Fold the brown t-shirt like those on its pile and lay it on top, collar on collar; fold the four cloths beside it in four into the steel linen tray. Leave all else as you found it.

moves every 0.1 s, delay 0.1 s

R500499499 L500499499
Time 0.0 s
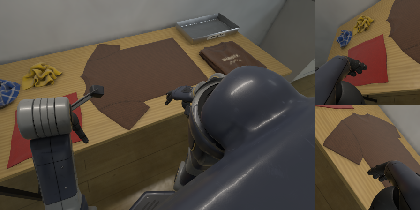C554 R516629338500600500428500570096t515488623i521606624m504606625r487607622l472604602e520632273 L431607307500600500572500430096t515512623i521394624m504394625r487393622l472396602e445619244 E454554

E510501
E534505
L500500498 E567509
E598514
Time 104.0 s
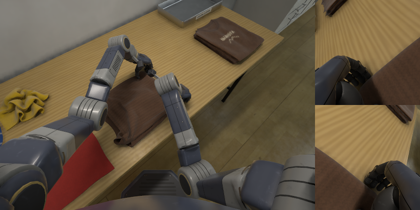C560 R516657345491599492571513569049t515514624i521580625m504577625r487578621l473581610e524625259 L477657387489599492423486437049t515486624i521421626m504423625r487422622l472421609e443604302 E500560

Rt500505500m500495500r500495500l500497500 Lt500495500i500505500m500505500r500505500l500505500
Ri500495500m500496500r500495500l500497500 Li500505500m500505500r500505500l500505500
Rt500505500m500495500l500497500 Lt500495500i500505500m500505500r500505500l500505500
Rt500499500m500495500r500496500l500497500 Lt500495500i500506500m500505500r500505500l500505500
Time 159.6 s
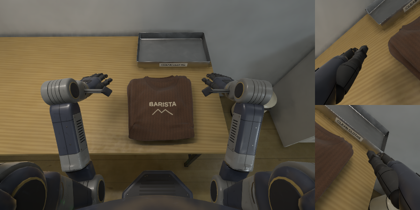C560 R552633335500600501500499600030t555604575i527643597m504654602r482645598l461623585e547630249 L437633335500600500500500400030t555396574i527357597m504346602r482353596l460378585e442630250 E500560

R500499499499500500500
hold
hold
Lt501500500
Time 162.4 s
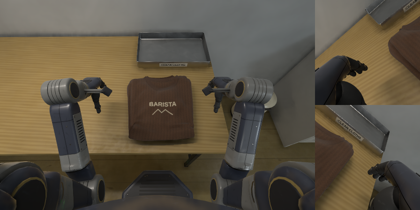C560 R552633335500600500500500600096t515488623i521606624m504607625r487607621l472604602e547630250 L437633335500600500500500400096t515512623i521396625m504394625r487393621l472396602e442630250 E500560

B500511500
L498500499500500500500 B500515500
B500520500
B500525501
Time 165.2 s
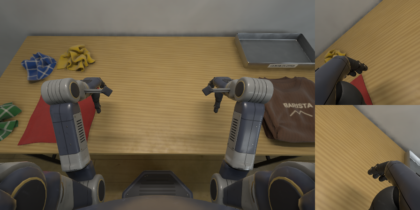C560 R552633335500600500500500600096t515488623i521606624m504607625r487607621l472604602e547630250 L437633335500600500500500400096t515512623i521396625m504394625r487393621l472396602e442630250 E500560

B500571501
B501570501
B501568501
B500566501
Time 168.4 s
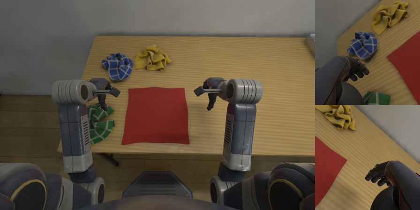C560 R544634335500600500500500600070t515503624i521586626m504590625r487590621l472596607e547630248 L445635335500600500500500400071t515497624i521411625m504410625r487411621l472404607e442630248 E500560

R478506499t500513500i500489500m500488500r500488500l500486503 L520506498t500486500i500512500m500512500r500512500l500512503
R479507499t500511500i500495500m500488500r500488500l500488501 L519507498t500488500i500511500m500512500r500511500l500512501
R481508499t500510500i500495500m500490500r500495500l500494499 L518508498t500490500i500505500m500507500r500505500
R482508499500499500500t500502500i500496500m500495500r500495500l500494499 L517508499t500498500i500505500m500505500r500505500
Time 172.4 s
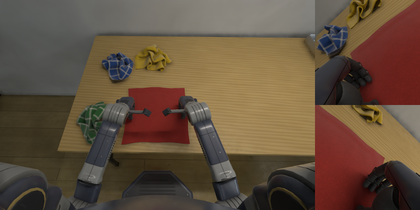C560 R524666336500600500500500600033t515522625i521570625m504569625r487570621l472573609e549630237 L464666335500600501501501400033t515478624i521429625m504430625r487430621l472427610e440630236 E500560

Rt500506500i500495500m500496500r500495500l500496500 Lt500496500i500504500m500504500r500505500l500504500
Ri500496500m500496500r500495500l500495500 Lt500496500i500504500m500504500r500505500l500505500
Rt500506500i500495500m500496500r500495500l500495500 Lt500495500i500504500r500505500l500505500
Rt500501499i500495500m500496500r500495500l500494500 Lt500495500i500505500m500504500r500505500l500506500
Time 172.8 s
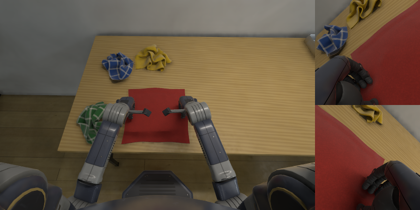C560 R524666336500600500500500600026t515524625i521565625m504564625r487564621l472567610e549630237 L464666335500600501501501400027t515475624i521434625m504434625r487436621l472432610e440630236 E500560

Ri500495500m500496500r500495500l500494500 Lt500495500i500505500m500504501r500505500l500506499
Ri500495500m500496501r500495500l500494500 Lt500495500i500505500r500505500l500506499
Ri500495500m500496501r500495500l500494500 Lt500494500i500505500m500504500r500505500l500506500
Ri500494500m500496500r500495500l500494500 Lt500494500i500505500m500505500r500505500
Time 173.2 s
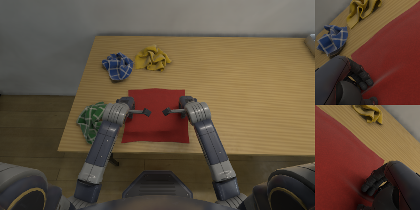C560 R524666336500600500500500600021t514523624i521560626m504559625r487558622l472560610e549630237 L464666335500600501501501400018t515472625i521439626m504439625r487442622l472440609e440630236 E500560

Ri500494500m500495500r500495500l501494500 Lt500493500i500506500m500505500r500505500l500505500
Ri500494499m500495500r500495500l501494500 Lt500493499i500506499m500505500r500505500l501506500
Ri500493499m500496500r500495500l500494500 Lt500492499i500506500m500505500r500505500l501506500
Ri500494499m500496500r500495500l500494499 Lt500493499i500506500m500505500r500505500l500505500
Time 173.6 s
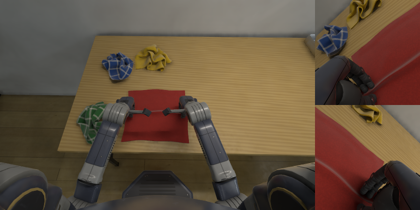C560 R524666336500600500500500600015t515523624i521553625m504553625r487552622l472552610e549630237 L464666335500600501501501400006t515466625i521445626m504445625r487448622l472447609e440630236 E500560

Rm500496501r500495500 Li500505500m500505500r500505500l500505500
Ri500496499 Lt501498500i500507499m500505500
Rm499496500 Li500502499m500506500
Rt501511499m500500499 Lt501494499i500504499m500501500
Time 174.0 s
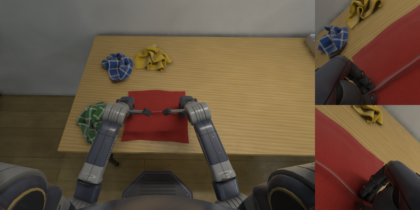C560 R524666336500600500500500600009t515524624i521548624m504548625r487547622l472549609e549630237 L464666335500600501501501400003t515467626i521449626m504449626r487453622l472451610e440630236 E500560

Rt503526493i499491496m500496497 Lt502478493i499510496m500504497
Rt504539485i498484492m501493496 Lt504464485i498518492m501508495
R501503499t505537484i497482491m501491496 L500504498t506456477i497524488m501511493
R501498499501500500500t504535484m501491496 L500499498500500500500m501511494
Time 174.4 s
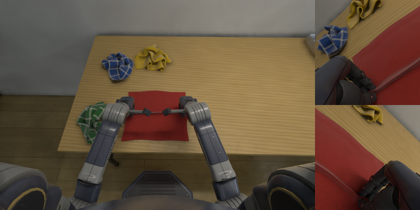C560 R524666336500600500499500600000t515533623i521547624m505547624r487547622l472549609e549630237 L464666335500600501501501400000t515464625i522448626m504449625r487453622l472452609e440630236 E500560

R501492499t505535483i497480489m500490495 L500494498501500500500
R500485499502500500500t504536482m499489495 L500485499502500500500
R500477499504500500500t505537482 L500477499503500500500
R500473499504500500500 L500473500504500500500
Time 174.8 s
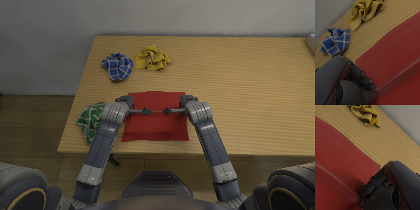C560 R524660335500600503500497600000t516534623i521547625m505546625r487547622l472549609e549630235 L464660334500600503501503400000t515463625i522448626m503450625r487453622l472452609e439630235 E500560

R500472500504499500500 L500471501505500500500
R500472502505499500500 L500471502505500500500
R501471504506500500500 L500472503506500500500
R500471506507500500500 L500472505507500501500
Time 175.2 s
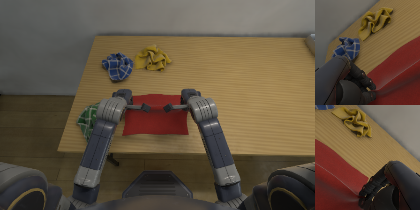C560 R525648336500599510499490599000t516534624i522548625m505546625r487547622l472549609e549630237 L464648336500599511501511401000t515463625i522448626m503450625r487453622l472452609e440630236 E500560

R500472508508500500500 L500472508508500501500
R500474511509500500500 L500473511509500500500
R500475514509500500500 L499475514509500500500
R500478517510500500500 L499479516510500500500
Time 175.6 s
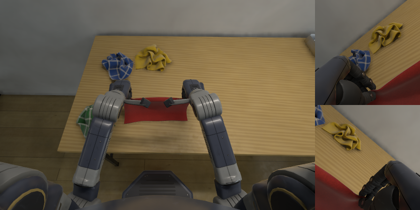C560 R524636342500597523499477597000t516534624i522548625m505546625r487547622l472549609e548630240 L464636342500597524501524403000t515462625i522448626m503450625r487453622l472452609e440630240 E500560

R500482518511500500500 L499482518510500500500
R500486518510500500500 L500486519510500500500
R500489518509500500500 L500489518510500500500
R500492516508500500500 L499492515508500500500
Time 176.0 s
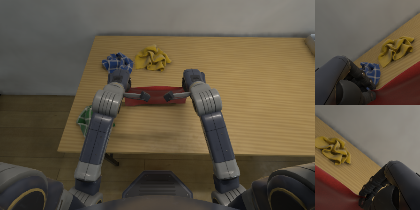C560 R524629351500593537499463593000t516534623i522548625m505546625r487547622l472549609e548630243 L464629350500593538501538407000t515462625i522448626m503450625r487453622l472452609e441630242 E500560

R500495512506500501500 L499495511505500500500
R500497505 L499498506503500500500
R500499500501500500500
hold
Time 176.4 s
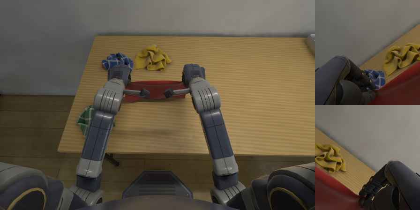C560 R524628354499591542499458591000t516534623i522548625m505546625r487547622l472549609e548630244 L463628354500591542501542409000t515462625i522448626m503450625r487453622l472452609e441630243 E500560

hold
L500499499
hold
hold
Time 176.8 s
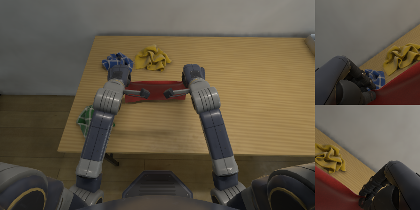C560 R524628354499591542499458591000t516534623i522548625m505546625r487547622l472549609e548630244 L463628354500591542501542409000t515462625i522448626m503450625r487453622l472452609e441630243 E500560

hold
hold
hold
hold
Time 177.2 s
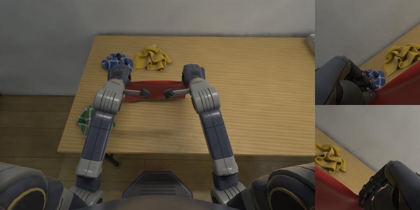C560 R524628354499591542499458591000t516534623i522548625m505546625r487547622l472549609e548630244 L463628354500591542501542409000t515462625i522448626m503450625r487453622l472452609e441630244 E500560

hold
hold
hold
hold
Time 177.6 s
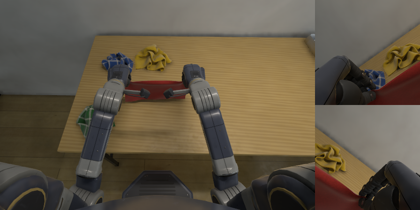C560 R524628354499591542499458591000t516534623i522548625m505546625r487547622l472549609e548630244 L463628354500591542501542409000t515462625i522448626m503450625r487453622l472452609e441630243 E500560

hold
hold
hold
hold
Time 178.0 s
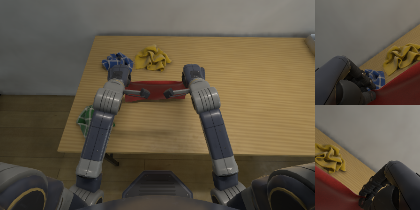C560 R524628354499591542499458591000t516534623i522548625m505546625r487547622l472549609e548630244 L463628354500591542501542409000t515462625i522448626m503450625r487453622l472452609e441630243 E500560

hold
hold
hold
hold
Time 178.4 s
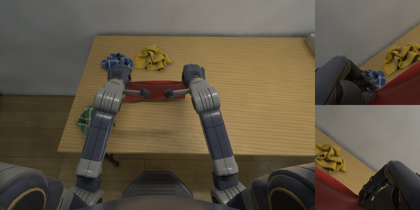C560 R524628354499591542499458591000t516534623i522548625m505546625r487547622l472549609e548630244 L463628354500591542501542409000t515462625i522448626m503450625r487453622l472452609e441630243 E500560

hold
hold
hold
hold
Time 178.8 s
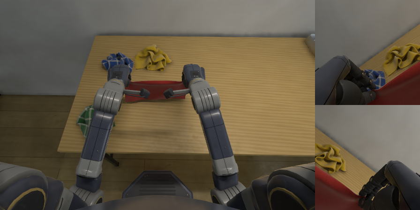C560 R524628354499591542499458591000t516534623i522548625m505546625r487547622l472549609e548630244 L463628354500591542501542409000t515462625i522448626m503450625r487453622l472452609e441630243 E500560

hold
hold
hold
hold
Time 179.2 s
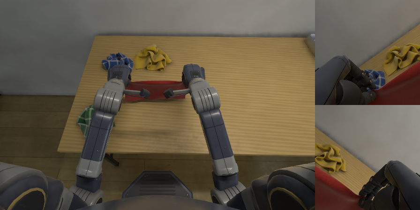C560 R524628354499591542499458591000t516534623i522548625m505546625r487547622l472549609e548630244 L463628354500591542501542409000t515462625i522448626m503450625r487453622l472452609e441630243 E500560

hold
R500504498501500500500 L500504497501500500500
R500509496503500500500 L500509495502500500500
R500514492504500500500 L500514492504500500500
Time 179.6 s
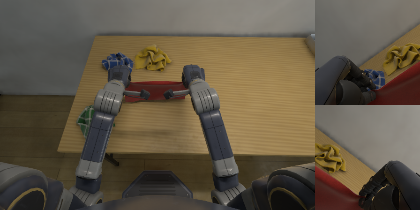C560 R524630354499590543499457590000t516534623i522548625m505546625r487547622l472549609e548630241 L463630353500590543501543410000t515462625i522448626m503450625r487453622l472452609e441630241 E500560

R500516488504500500500 L500516489505500500500
R500516483503500500500e509496474 L500516483
R500515479503500500500e512495473 L500515479502500500500
R501513476 L501513476502500501500
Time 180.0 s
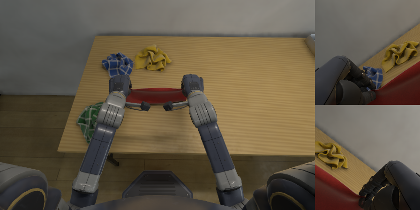C560 R524637348499588548499452588000t516534623i522548625m505546625r487547622l472549609e552629230 L463637347500588548501548412000t515462625i522448626m503450625r487453622l472452609e438629229 E500560

R502513475502501500500 L501513475502500501500
R501513475 L500513475502500500500
R500514476 L500514476
R500514477 L500515477
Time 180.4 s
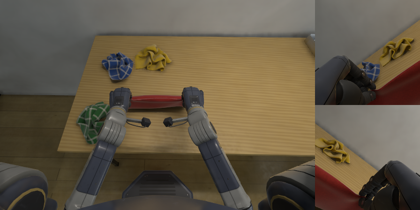C560 R524643337500587549500451587000t516534623i522548625m505546625r487547622l472549609e556625218 L464643337500587550501550413000t515462625i522448626m503450625r487453622l472452609e436624216 E500560

R500515478 L499516478
R500516478 L500516478
R501517478 L500516478
R501516478 L500516478
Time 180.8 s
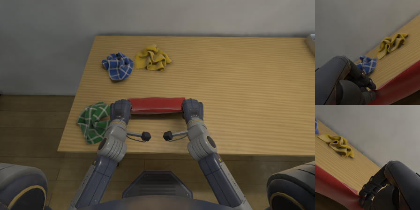C560 R525650328500587549500451587000t516534623i522548625m505546625r487547622l472549609e557620208 L464650327500587550501550413000t515462625i522448626m503450625r487453622l472452609e437619206 E500560

R500516477 L500516478
R501516478 L500516478
R501516478 L500516478
R500515480e492486482 L500514480e527482482
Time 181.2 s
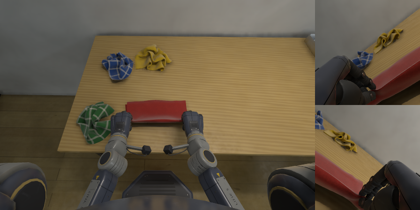C560 R525657319500587550500450587000t516534623i522548625m505546625r487547622l472548609e553614198 L464657318500587550501550413000t515462625i522448626m503450625r487453622l472452609e444611196 E500560

R500514482e495488486 L500513482e518485487
R500510487e496491490 L500511486e500492492
R500507491e497494493 L500508491e488498496
R500504495e499497496 L499504496e490500499
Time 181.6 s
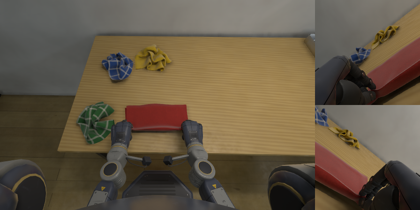C560 R525662313500587550500450587000t516534623i522548625m505546625r487547622l472548609e551610194 L464662312500587550501550413000t515462625i522448626m503450625r487453622l472452609e446607192 E500560

Le496500500
hold
hold
hold
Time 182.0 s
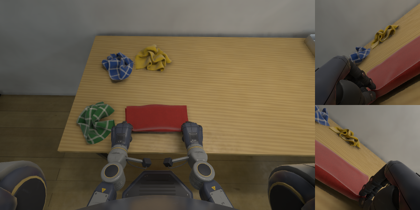C560 R525662312500587550500450587000t516534623i522548625m505546625r487547622l472548609e551609193 L464662312500587550501550413000t515462625i522448626m503450625r487453622l472452609e445607192 E500560

L500500499
hold
L500500500
hold
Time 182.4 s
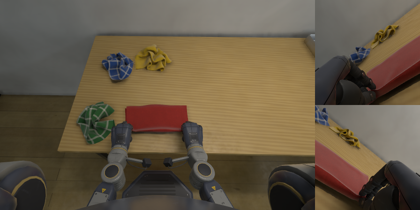C560 R525662312500587550500450587000t516534623i522548625m505546625r487547622l472548609e551610194 L464662312500587550501550413000t515462625i522448626m503450625r487453622l472452609e445607192 E500560

hold
R500500499t504532485i497483491m500493495r500503500l499503501 L500499499t504465482i497521490m502508496r500497500l499497500
R500499497t501515494i499499498m499507499r500508500l498511502 L500499497t502485493i498501499m501495499r500492500l498488501
R500499497t500493500i500517502m499520501r499526502l499522501 Lt500509499i499486500m501485500r498474502l498476501
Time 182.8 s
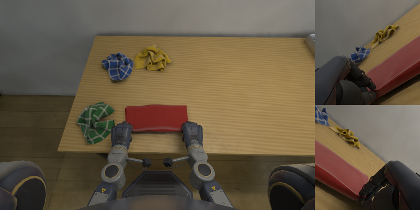C560 R525662312500587550500450587000t516535623i522549625m505548625r487549622l471552610e551609193 L464662311500587550501550413000t515462624i521446627m503448625r487450622l471448610e444607191 E500560

R500499497500499500500t499484501i500524501m499524502r499525500l501523500 L499499497t500519500i500484499m501481501r499472501l501476500
R500499497t500480502i499523499m500518500r500518500l501514499 L499499497t500523501i500479498m501483500r501481500l502485499
R500499497499500500500t499488501i499514499m500511499r501507499l501508499 L500499497499500500500t500515501i500487499m500488500r502494498l502493499
Ri499505499l501504499 L500499498t500505500i500494500m500494500l501497499e512496497
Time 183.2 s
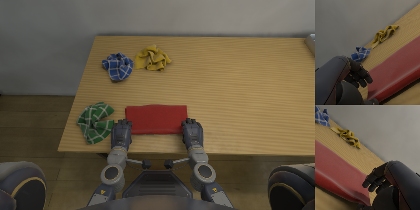C560 R525661311499587549499451587039t515519624i521574625m504572625r487574622l472574610e551608192 L464661310500587549501549413040t515481624i521426625m504427625r487425622l472425610e444606191 E500560

R500499498499500500500 L499499498499500500500t500499500m500498500e511496497
R501499497499500500500t500501500i500499500 L499499498i500501500e508497497
R501499497499500500500 L499499498499500500500t500499500e507497498
R501499498499500500500 L499499497e504497498
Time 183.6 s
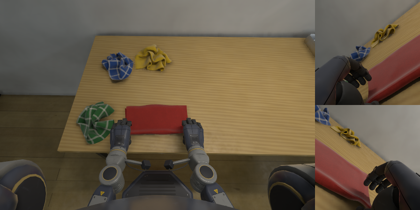C560 R525661310500588548499452588040t515519624i521575625m504575625r488575622l473577609e551607191 L463661309500588548501548412040t515481624i521426625m504426625r488425622l473423609e448604189 E500560

R501499498 L499499498499500500500e500498499
R500499499499500500500 Le499499499
hold
hold
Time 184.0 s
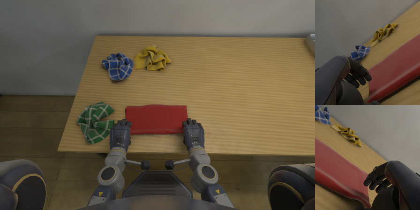C560 R525661309499588547499453588040t515519624i521574625m504575625r488575622l473577609e551607191 L463661309500588547501547412040t515481624i521426625m504426625r488425622l473423609e448604189 E500560

hold
hold
hold
Le500501500
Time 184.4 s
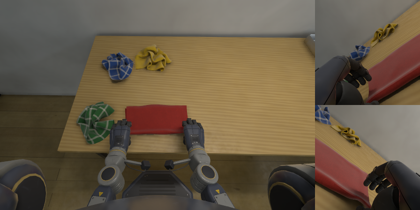C560 R525661309499588547499453588040t515519624i521574625m504575625r488575622l473577609e551607191 L463661309500588547501547412040t515481624i521426625m504426625r488425621l473423609e448604189 E500560

L499501500
hold
L500500500
hold
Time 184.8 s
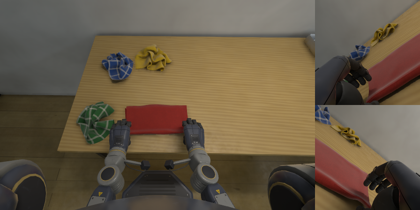C560 R525661309499588547499453588040t515519624i521574625m504575625r488575622l473577609e551607191 L463661309500588547501547412040t515481624i521426625m504426625r488425622l473423609e448604189 E500560

R501500500i500501500r500499499l500499500 L499499500499500500500e501499500
R503496500498499499500t501505500i500498500m500499500 L497495501498499500500e501499500
R502491500496498499500t500501500i500499500e506500501 L497492501496500500500e500500500
R503485501494497498500t500505500i500498500e522504507 L497487501494500500500e480506503
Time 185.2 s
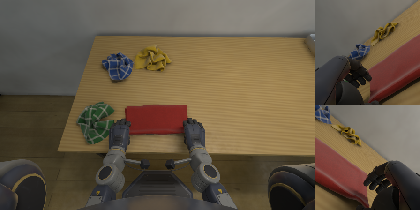C560 R526659309499590544498456590036t515522624i521573625m504574625r488574621l472576609e553607191 L462659309499590544502544410040t515481624i521426625m504426625r488425621l473423609e448604189 E500560

R503480501491495497500t500498500e542508517 L496481502491500500500e457513510
R500480501489492497500 L495479502489501500500e454515516
R499486502490489497500 L494481503490501500500
R497490503492487497500i500501500 L492483503492501500500
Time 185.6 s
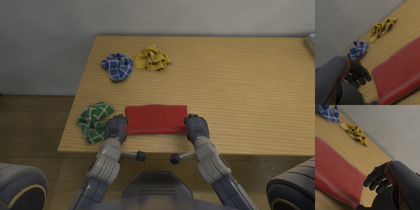C560 R527652309499595531486469594037t515521624i521573625m504574625r488574621l472576609e570611200 L460651309500595532501532405040t515481624i521426625m504426625r488425621l473423609e432609195 E500560

R494492504493485497500 L491483504493501500500
R491493506494484497500 L489484505494501500500
R489494509495484497500 L488486506495500500500
R487495510495485497500 L488487507495500500500
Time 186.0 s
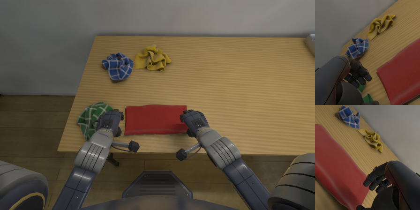C560 R523649311498598522463479590038t515520624i521574625m504574625r488574621l472576609e577616213 L455645311500597523500523403040t515481624i521426625m504426625r488425621l473423609e429614201 E500560

R485496510495485497500 L488488508495501500500
R485496510496484497500 L488488508495501500500
R484497511496484496500 L488490508495501500500
R484497511495485496500 L488491508495501500500
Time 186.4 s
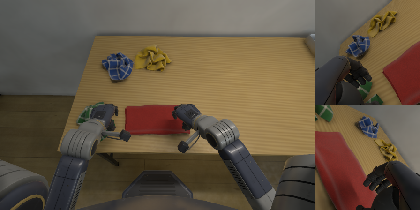C560 R517647316498599514441488580038t515520624i521574625m504574625r488574621l472576609e571624225 L450640314501599515498515401040t515481624i521426625m504426625r488425621l473423609e431620210 E500560

R484498510495485497500 L488492508495500500500
R485499508495484498500 L488493508496500501500
R486499507496484498500 L489494508497500500500
R487499507498484498500 L489494507497500500500
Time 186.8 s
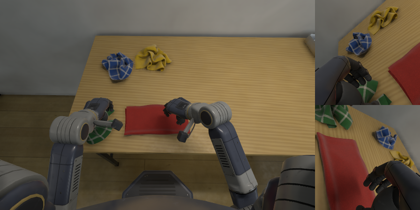C560 R510647319500600506424496565038t515520624i521574625m504574625r488574621l472576609e555629236 L445637318501600509497509400040t515481624i521426625m504426625r488425621l473423609e436626220 E500560

R487500506499483499500 L489495507
R487501506499483499500 L490496507498500500500
R487502506498484499500 L491495507498500500500
R487502505498484499500 L490495507498500501500
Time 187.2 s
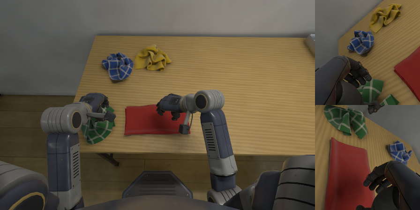C560 R504648322500600504410498543038t515520624i521574625m504574625r488574621l472576609e541630245 L441635321501600506497506400040t515481624i521426625m504426625r488425621l473423609e439628228 E500560

R487503505499483500500 L490496507498500500500
R487504505499483500500 L491497508498500500500
R486504505499484499500 L491497508498500500500
R487504505499485499500e478493519 L491497507498500500500
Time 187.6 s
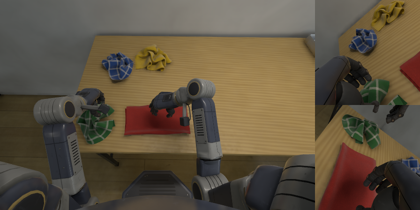C560 R498649325500600502402500519038t515520624i521574625m504574625r488574621l472576609e532628253 L437634325501600502497502400040t515481624i521426625m504426625r488425621l473423609e442630237 E500560

R488504504499486500500 L492498506
R490503502499488500500 L494499505499500501500
R494502502499491500500 L496499504
R496501501499495500500 L498499502
